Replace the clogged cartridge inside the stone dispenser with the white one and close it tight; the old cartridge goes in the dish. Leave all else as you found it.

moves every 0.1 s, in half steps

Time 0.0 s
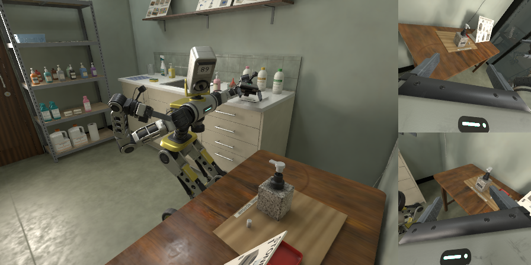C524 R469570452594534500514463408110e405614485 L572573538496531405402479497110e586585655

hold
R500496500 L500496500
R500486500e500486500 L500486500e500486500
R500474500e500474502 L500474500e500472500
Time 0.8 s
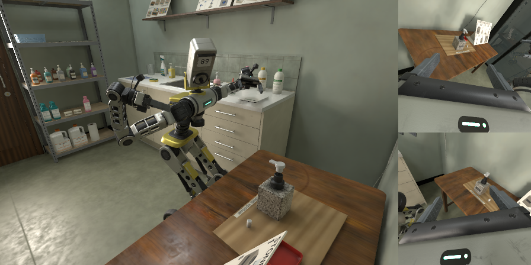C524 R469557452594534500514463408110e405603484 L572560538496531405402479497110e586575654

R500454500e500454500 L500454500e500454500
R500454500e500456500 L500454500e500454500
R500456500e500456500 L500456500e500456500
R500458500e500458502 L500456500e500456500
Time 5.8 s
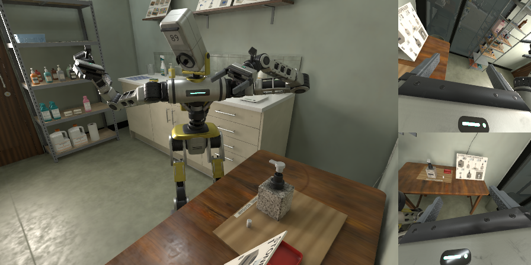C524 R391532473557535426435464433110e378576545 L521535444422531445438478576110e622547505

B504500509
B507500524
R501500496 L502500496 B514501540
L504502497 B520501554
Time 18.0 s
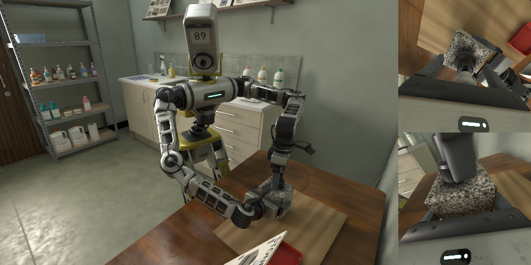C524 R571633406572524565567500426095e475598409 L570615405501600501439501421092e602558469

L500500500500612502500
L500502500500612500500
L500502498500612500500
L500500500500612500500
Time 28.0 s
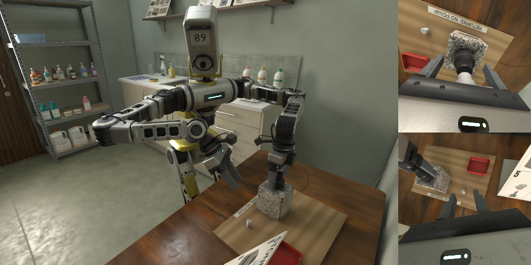C524 R528600382556580478464500407040e426561403 L569615405501600500576499565092e602557469

L500502500500612502500
L500502500500612500500
L500504500500612500500
L500504500500608500500
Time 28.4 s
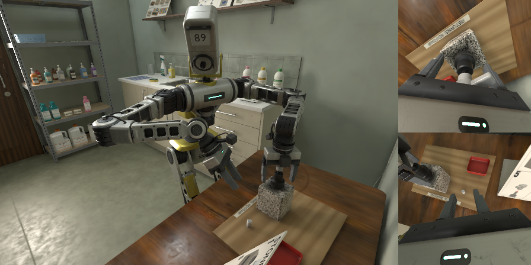C524 R528600383556580478464500407040e426561403 L569615405500600500599500489092e602558469

L500504500500574500500
L500500500500532500500
L500500500
hold
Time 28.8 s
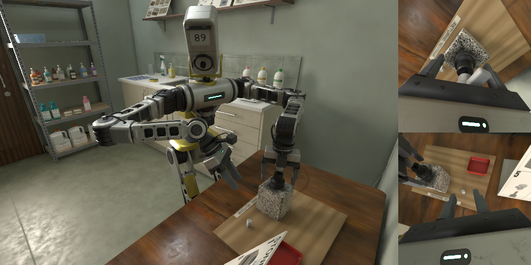C524 R529600383556580478464500407040e426561403 L569616405500600500594500465092e602558469

L500500500500498498460
L500500500500498500460
L500500500500500500460
L500500500500500500460
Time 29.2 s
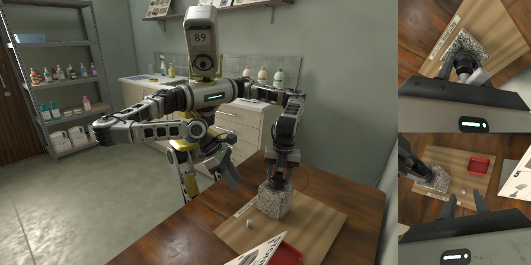C524 R529600383556580478464500407040e426561403 L570616405500600500594500466049e602558469

L498500502500500500490
L498500500500500500490
L498500500502498500490
L498500500500464500500
L498500500500422500500
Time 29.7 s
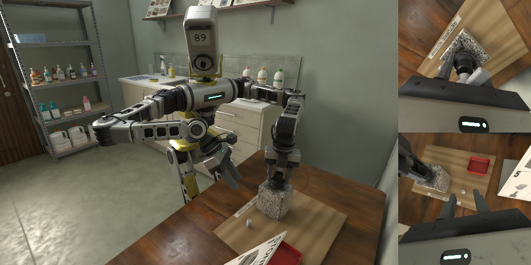C524 R529600383556580478464500407040e426561403 L570616405501600500597500476048e602558469

L500500500500398500500
L500500500500392500500
L500500500500392500500
L500500500500392500500
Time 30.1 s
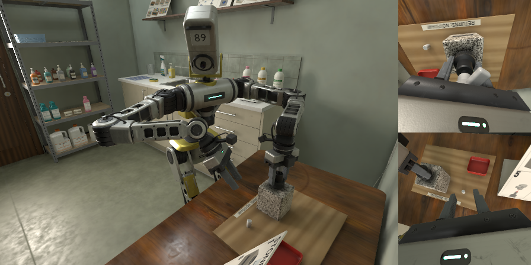C524 R529600383556580478464500407040e426561403 L569615405500600500587500550048e602558469

L500500500500392498500
L500500500500392498500
L500500502500392498500
L500500502500392500500
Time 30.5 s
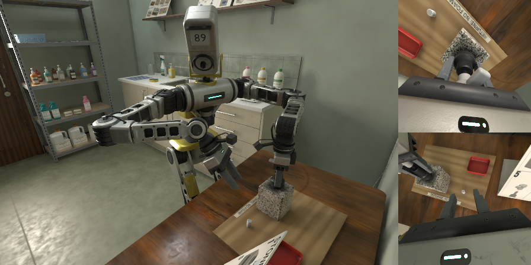C524 R528600383556580478464500407040e426561403 L569615404500600500526500597048e602558469

L500500502500392500500
L500500502500390500500
L500500502500390500500
L500500502500392498500
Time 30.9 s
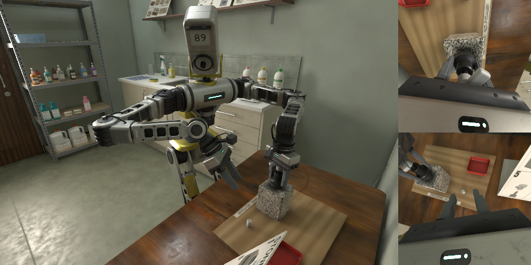C524 R529600383556580479464500407040e426561403 L569615404500600500449500586048e602558469

L500500502500392498500
L500500502500392500500
L500500502500392500500
L500498502500392498500
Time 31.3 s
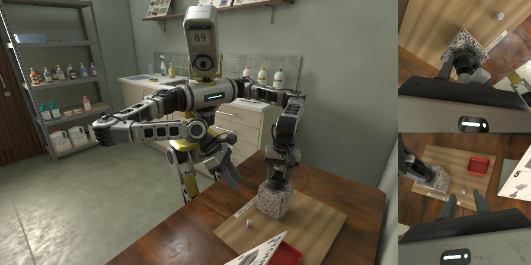C524 R529600383556580478464500407040e426561403 L569615404500600500403500524048e602559469

L500498502500392498500
L500496502500392498500
L500496502500392498500
L500496502500392498500
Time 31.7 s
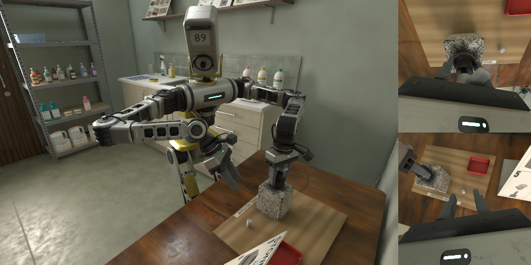C524 R529600383556580479464500407040e426561403 L570615404500600500415500448048e602559469

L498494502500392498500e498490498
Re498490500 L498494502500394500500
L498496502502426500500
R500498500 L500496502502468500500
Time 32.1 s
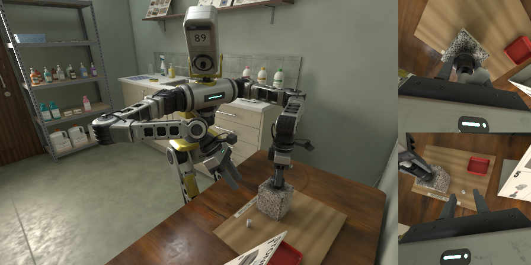C524 R529600383556580478464500407040e426559403 L569614405500600500469500405048e602558469

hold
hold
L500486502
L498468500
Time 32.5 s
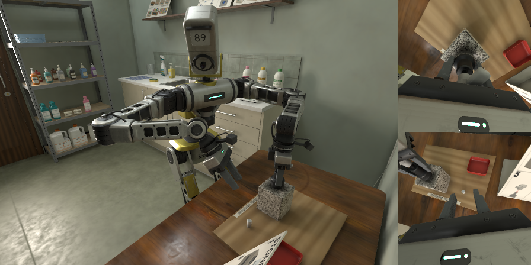C524 R529600382556580478464500407040e426559403 L570614405500600500471500404048e602557469

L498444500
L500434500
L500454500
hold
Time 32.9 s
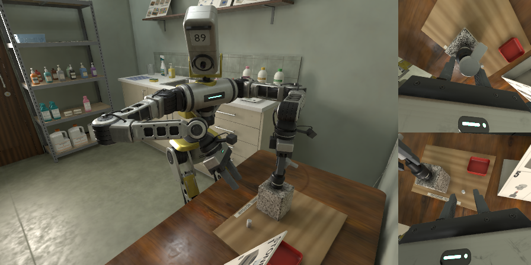C524 R529600383556580478464500407040e426559403 L569602405500600500471500404038e602552469

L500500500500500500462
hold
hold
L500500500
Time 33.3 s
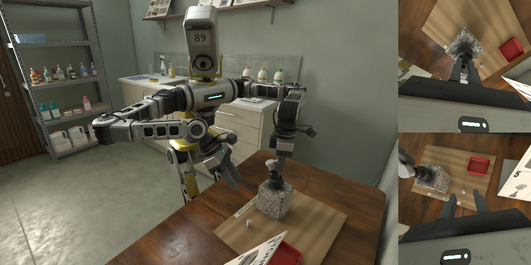C524 R529600383556580478464500407040e426559403 L569602405500600500471500404015e602552469

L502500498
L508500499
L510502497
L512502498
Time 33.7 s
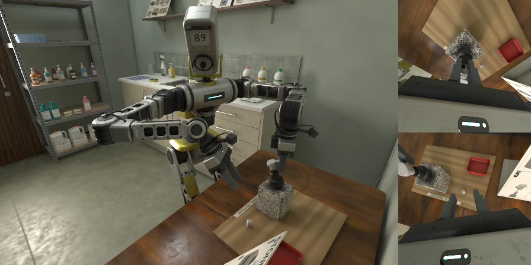C524 R529600383556580478464500407040e426559403 L571602404500600500471500404015e602552469

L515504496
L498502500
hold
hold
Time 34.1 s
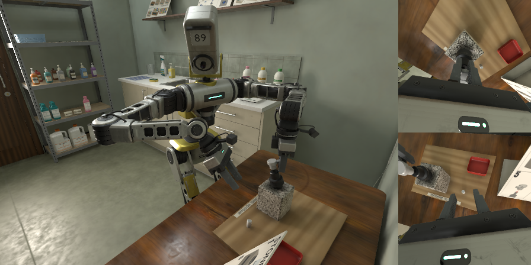C524 R529600382556580478464500407040e426559403 L571602404501600500472500404015e602552469

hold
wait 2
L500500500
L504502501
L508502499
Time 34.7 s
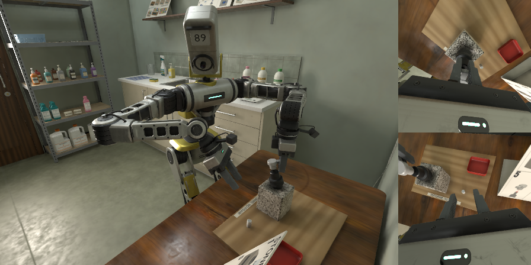C524 R529600382556580478464500407040e426559403 L571602404500600500471500404015e602552469

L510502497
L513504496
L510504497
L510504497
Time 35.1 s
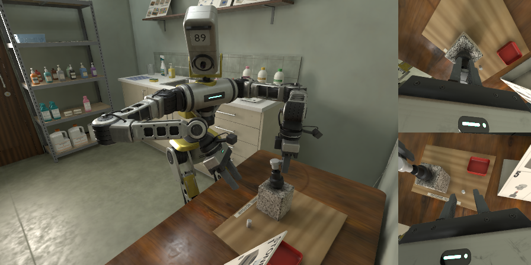C524 R529600383556580478464500407040e426559403 L573603403500600500471500404015e602552469

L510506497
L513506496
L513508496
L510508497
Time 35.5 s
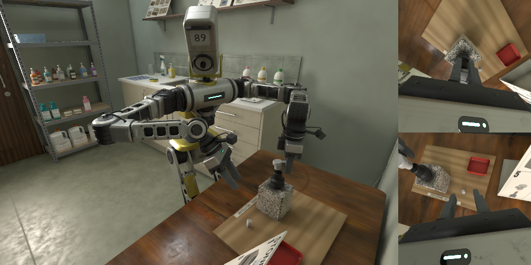C524 R529600383556580478464500407040e426559403 L576603403500600500471500404015e602552469

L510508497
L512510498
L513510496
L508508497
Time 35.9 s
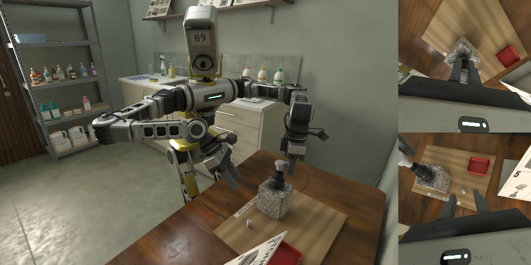C524 R529600383556580478464500407040e426559403 L577604402499600500471500404015e603553470

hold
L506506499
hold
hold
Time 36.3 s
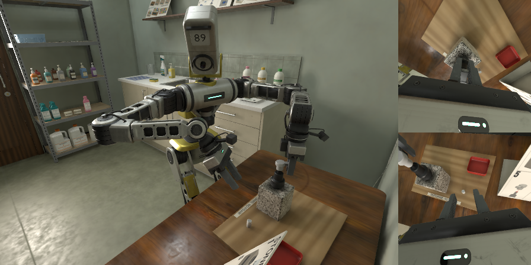C524 R528600383556580478464500407040e426559403 L578604402499600500471500404015e603553470

L500500500500500500500
hold
hold
hold
L502500500500500500540
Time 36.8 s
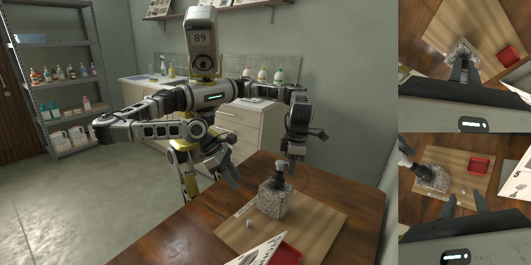C524 R529600382556580478464500407040e426559403 L578604402499600500471500404017e603553470

L500500500500500500540
L500500500500500500540
L498500500500500500529
hold
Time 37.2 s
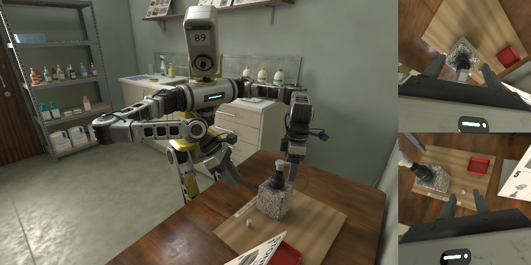C524 R529600382556580478464500407040e426559403 L578604402499600500471500404084e603553470

hold
hold
L485512504500500498500
L466526510498500498495
L462534511498500498500
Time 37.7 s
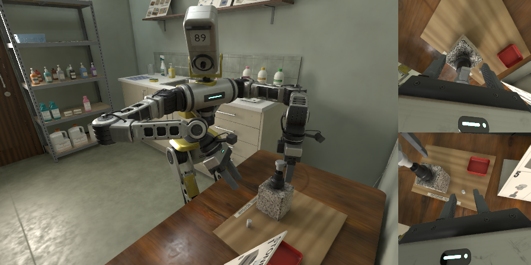C524 R529600382556580478464500407040e426559403 L574607403500600500471500404079e602554469

L473532509500500498491
L483534506500500500500
L494536501
L500526500
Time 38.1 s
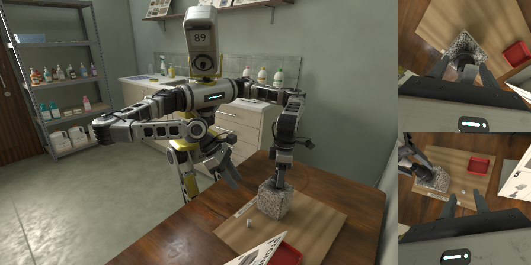C524 R529600383556580478464500407040e426559403 L570614404501600500471500404070e602557469

hold
hold
L496498501500500500490
L494496503502500502460
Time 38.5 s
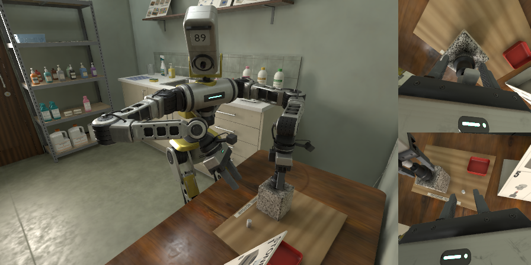C524 R529600383556580478464500407040e426559403 L570615404501600500471500404069e602558469

L494496501502500502460
L498496502500500500490
L498496502500500500490
L498496502500498500490
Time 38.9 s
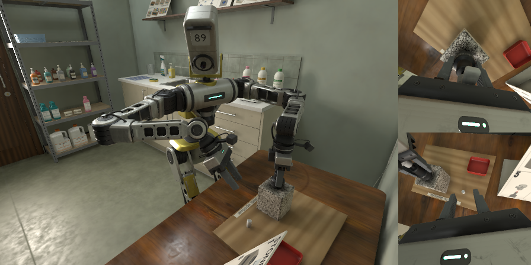C524 R529600382556580479464500407040e426559403 L570615404500600500471500404048e602558469

L498494502500490500500
L498492502500478500500
L498496500500472502500
L498498500500474502500
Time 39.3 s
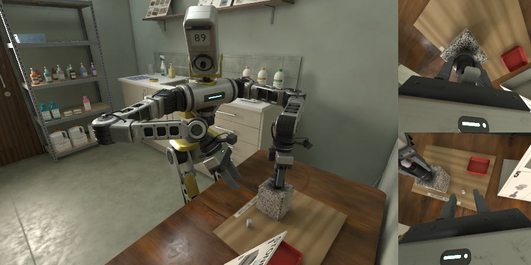C524 R529600382556580478464500407040e426559403 L570614404500600500484500401048e602558469

L498498502502484500500
L498500502502494500500
hold
hold
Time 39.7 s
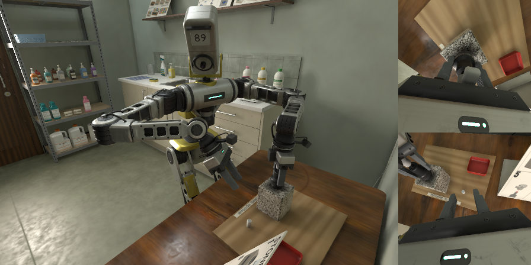C524 R529600382556580478464500407040e426559403 L570614405500600500492500400048e602558469

L498486500
L498468500
L498444500
L502436500
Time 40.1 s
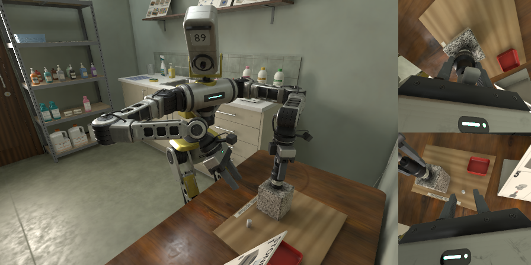C524 R529600383556580478464500407040e426559403 L569606404500600500491500400048e602555469

L502454500
hold
hold
hold
L530498532
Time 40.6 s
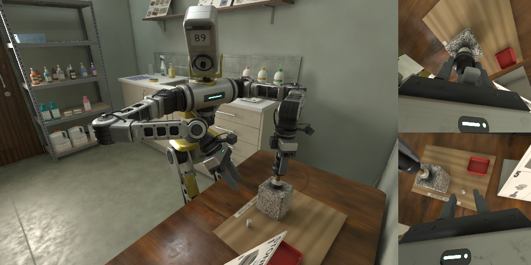C524 R529600382556580478464500407040e426559403 L569602405500600500491500400048e602552469

R506500503 L562496563
R534498517 L581492577
R563496530 L581492579
R576496538 L579494579
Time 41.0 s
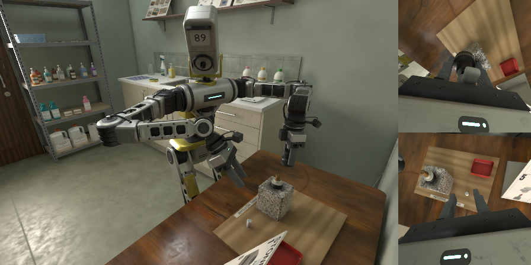C524 R535600386556580479465500406040e432560399 L584601419500600500491500400048e616552484

R577496540 L579494579
R577496540 L577494576
R578496538e585494481 L571494572
R576496538e584494487 L544498546e520500551
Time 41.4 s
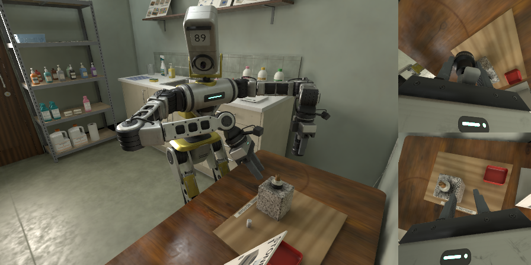C524 R552599394556580479464500407040e450560394 L600600435500600500491500400048e626553502

R576496538e586498493 L516498516e507496521
R576496538 Le500494500
R570502535
R549510525
